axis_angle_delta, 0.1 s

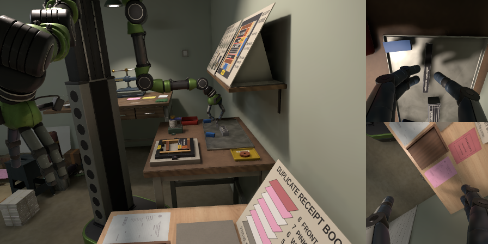R 529 -682 273, 0 0 -100, 100 0 0, 126, tips 0 -75 146, 12 74 147, -12 74 147. L 438 453 52, 5 1 -100, 91 42 5, 26, tips 0 22 146, 12 -21 146, -12 -21 146. Base. Camera 1012 -891 473, -50 82 -29, 86 50 -7

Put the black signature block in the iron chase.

right position: 0.0 0.0 0.0
left position: 0.0 0.1 -0.3; rotation: 0.52 0.12 0.85 0.9; gripper: 2.6; thumb: 0.0 0.0 0.0; index: 0.0 0.0 0.0; middle: 0.0 0.0 0.0
base: 0.0 0.0 0.0
